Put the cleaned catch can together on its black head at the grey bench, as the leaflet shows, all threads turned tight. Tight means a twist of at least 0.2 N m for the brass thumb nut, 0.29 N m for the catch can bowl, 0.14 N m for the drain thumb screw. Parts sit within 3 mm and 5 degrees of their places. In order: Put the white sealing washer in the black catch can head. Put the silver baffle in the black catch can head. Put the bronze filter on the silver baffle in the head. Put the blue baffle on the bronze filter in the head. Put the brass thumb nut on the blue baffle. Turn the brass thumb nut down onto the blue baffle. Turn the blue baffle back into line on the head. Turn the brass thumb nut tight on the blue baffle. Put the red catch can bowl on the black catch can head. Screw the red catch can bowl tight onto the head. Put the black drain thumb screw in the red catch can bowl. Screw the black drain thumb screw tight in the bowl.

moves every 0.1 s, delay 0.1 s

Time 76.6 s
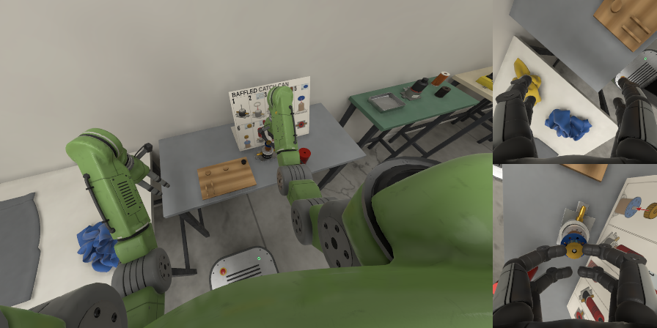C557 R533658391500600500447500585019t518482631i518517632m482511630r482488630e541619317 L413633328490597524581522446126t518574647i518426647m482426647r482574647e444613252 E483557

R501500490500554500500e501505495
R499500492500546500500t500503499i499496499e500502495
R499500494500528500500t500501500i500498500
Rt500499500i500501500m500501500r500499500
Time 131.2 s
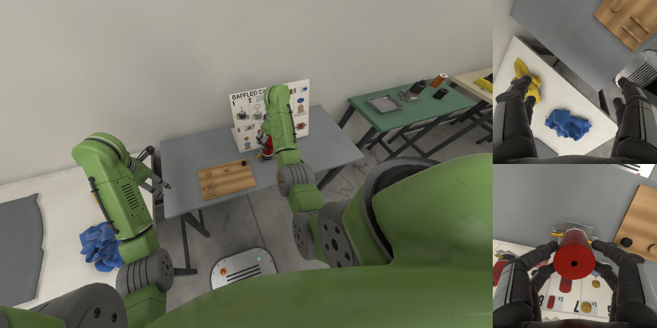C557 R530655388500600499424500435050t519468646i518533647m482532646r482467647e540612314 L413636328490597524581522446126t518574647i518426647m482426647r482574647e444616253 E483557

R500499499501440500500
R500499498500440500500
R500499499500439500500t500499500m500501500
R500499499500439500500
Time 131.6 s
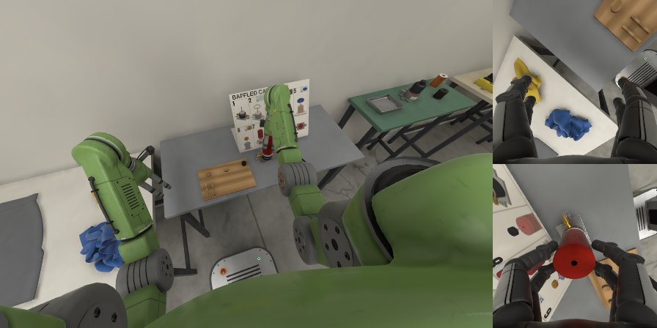C557 R530655388500600500502500400050t519468646i518533647m482532646r482467647e540608313 L413636328490597524581522446126t518574647i518426647m482426647r482574647e444616253 E483557

R500499499501439500500
R500499498501439500500m500501500r500499500
R500499499500440500500
R500499499500440500500
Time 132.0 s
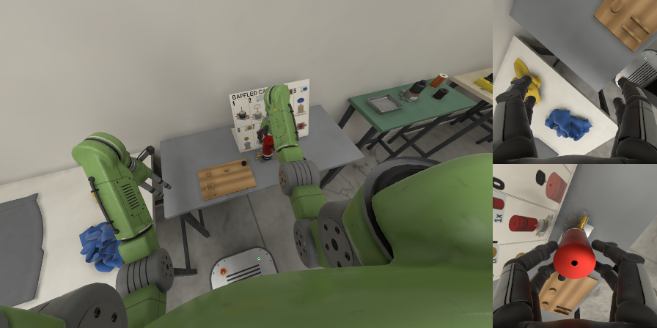C557 R530655388500600500580500440051t519467646i518533647m482533646r482467647e540604312 L413636328490597524581522446126t518574647i518426647m482426647r482574647e444616253 E483557

R501499499500439500500r500501500
R501500499500443500500t499504500i500495500m500496500r500505500
R500499499500450500500
R500499499500465501500i500495500r500505500
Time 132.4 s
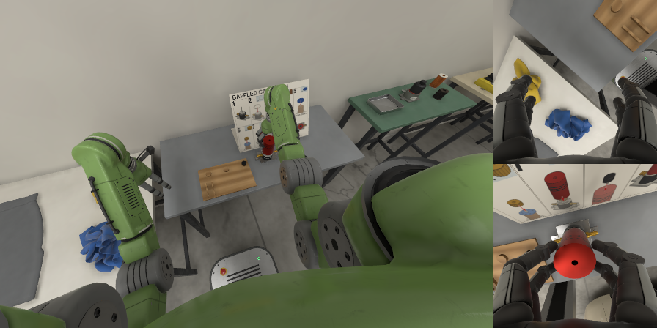C557 R530655388501600500597500523050t519467646i518533647m482533646r482467647e540600312 L413636328490597524581522446126t518574647i518426647m482426647r482574647e444616253 E483557

R500499498500484500500t500499500i500501500m500500501r500505500
Rt500504499i500493498m500494499r500507498
R500500499500500500500t500511497i500483495m500484496r500516495
Rt500518495i500473491m500474492r500523492
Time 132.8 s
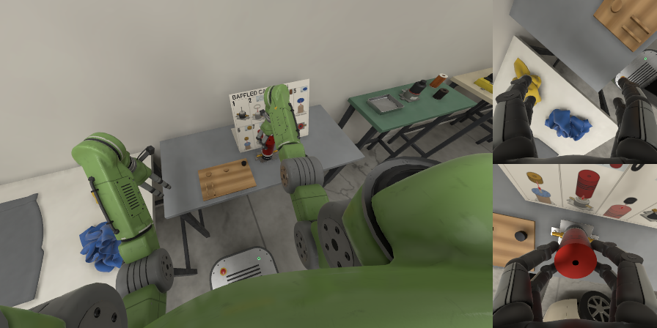C557 R530655388501600500585500552047t518469646i518532647m482531647r482471647e540599312 L413636328490597524581522446126t518574647i518426647m482426647r482574647e444616253 E483557

Ri500473492r500523492
R500499499500512500500
R500499499500530500500i500475493r500523493
R500499499500545500500
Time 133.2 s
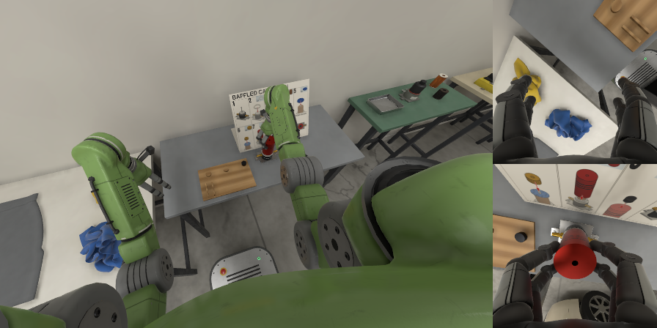C557 R530656388500600500589500546042t519471646i518529646m482528646r482472646e540599312 L413636328490597524581522446126t518574647i518426647m482426647r482574647e444616253 E483557

R500499499500555500500
R500499499500560500500
R500499499500561500500
R500499499500561499500
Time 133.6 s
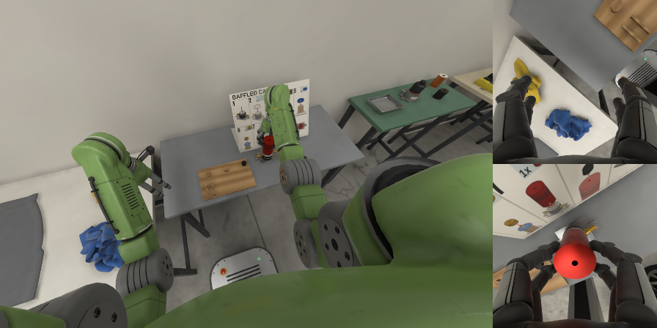C557 R530656388500600499596500473042t519471646i518529646m482528646r482472646e540603312 L413636328490597524581522446126t518574647i518426647m482426647r482574647e444616253 E483557

R501499499500561499500
R501499498500561500500
R501499498500561500500
R501499498500561500500
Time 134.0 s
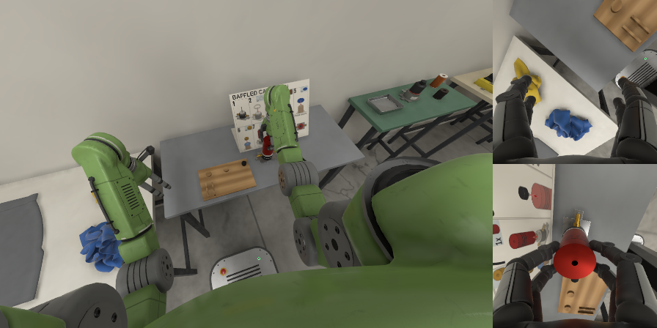C557 R530656388500600500539500408042t519471646i518529646m482528646r482472646e540607313 L413636328490597524581522446126t518574647i518426647m482426647r482574647e445616252 E483557

R501499498500561500500
R501499498500561500500
R501499498500561500500
R501499498499560500500
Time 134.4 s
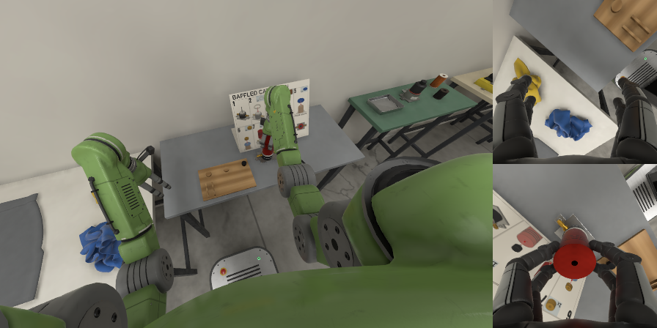C557 R530656388500600500452500412042t519471646i518529646m482528646r482472646e540612313 L413636327490597524581522446126t518574647i518426647m482426647r482574647e445616252 E483557

R501499498499561500500
R500499498500561500500
R500499497500561500500
R500500497500561500500
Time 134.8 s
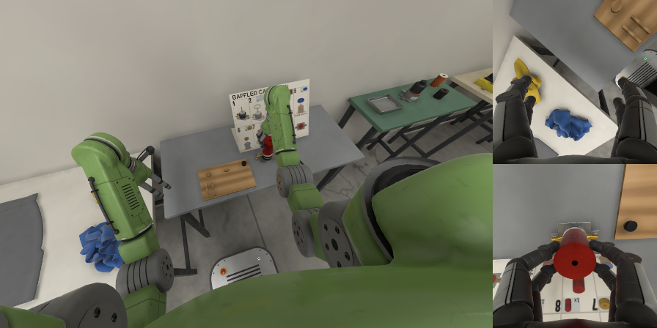C557 R530656388500600500402500482042t519471646i518529646m482528646r482472646e540615314 L413636327490597524581522446126t518574647i518426647m482426647r482574647e445616252 E483557

R500500497500561500500
R500499497500561500500
R500500497499561501500
R500500497500560501500
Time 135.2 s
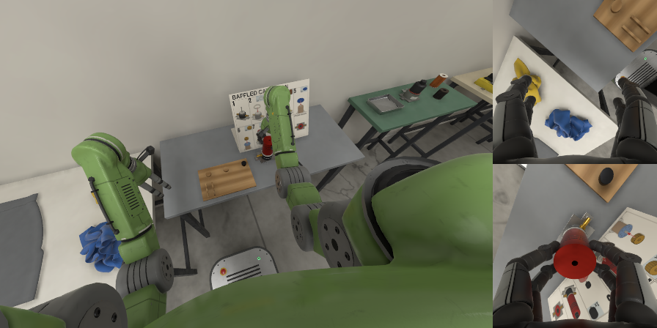C557 R530656388501600500425500566042t519471646i518529646m482528646r482472646e539618315 L413636327490597524581522446126t518574647i518426647m482426647r482574647e444616252 E483557

R499499497500561500500
R499500498500557500500
R499500498500551500500i500477493m500478493r500522493
R499499498500535500500t500508498i500489497m500489497r500511497
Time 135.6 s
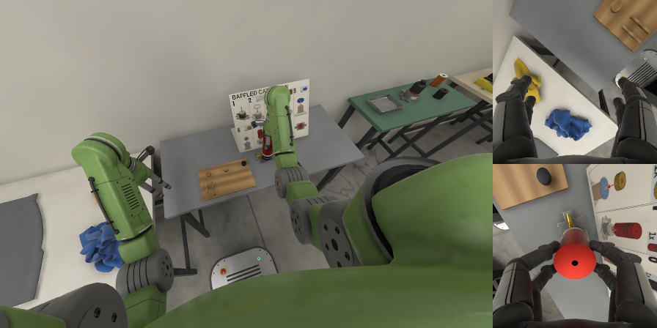C557 R530656388500600500503500600042t519471646i518529646m482528646r482472646e539621316 L413636327490597524581522446126t518574647i518426647m482426647r482574647e444616252 E483557

R499500498500516500500t500499500i500500501m500500501r500500501
Ri500501500m500501500r500499500
Rt500498500i500501500m500501500r500498500
Rt500498500i500502500m500501500r500498500
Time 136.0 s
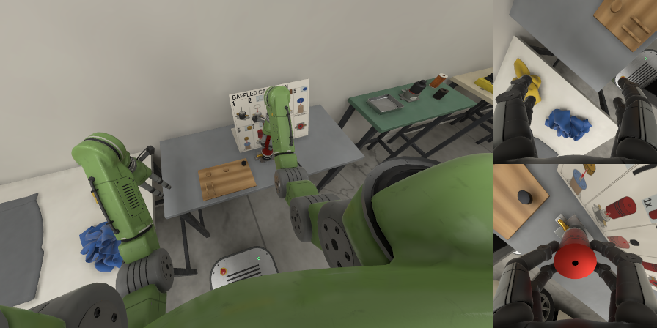C557 R530656388500600500534500594046t519469646i518531647m482530647r482471647e539621317 L413636328490597524581522446126t518574647i518426647m482426647r482574647e444616253 E483557

Rt500498500i500502500m500502500r500498500
R500499499r500498500
hold
R500498499500488500500
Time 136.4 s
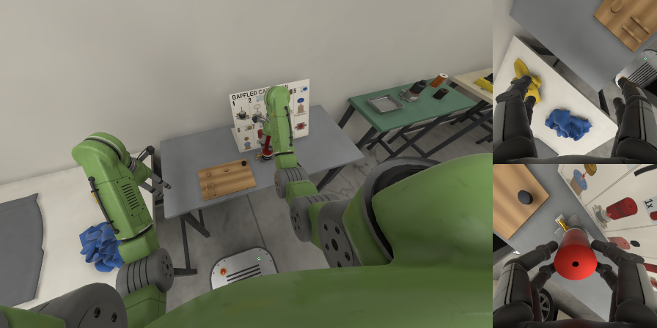C557 R530656388500600500534500594050t519467646i518533647m482533647r482468647e539621316 L413636328490597524581522446126t518574647i518426647m482426647r482574647e444616253 E483557

R500499498500470500500
R500499498500455500500
R501499499500445500500
R501499499500440500500
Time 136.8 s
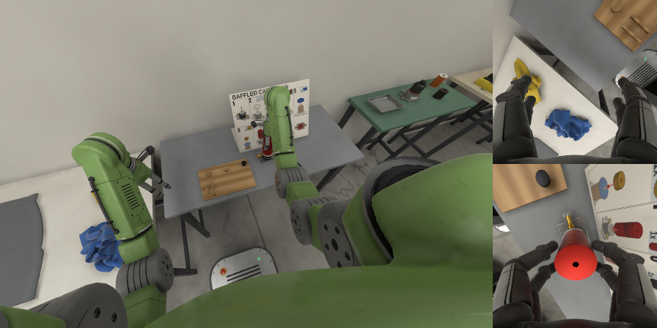C557 R530656388500600500485500599050t519467646i518534647m482533647r482468647e539621316 L413636328490597524581522446126t518574647i518426647m482426647r482574647e444616253 E483557

R500499499500440500500
R500499499500440500500r500499500
R500498499500439500500
R500499498500439500500m500501500
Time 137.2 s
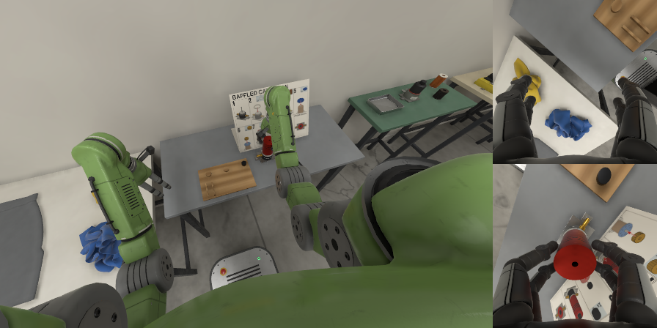C557 R530656388500600500414500551050t519467646i518534647m482533647r482467646e540618316 L413636328490597524581522446126t518574647i518426647m482426647r482574647e444616253 E483557

R500499498500439500500t500499501r500499500
R500499499500439500500
R500499499500440500500
R500499499500440500500
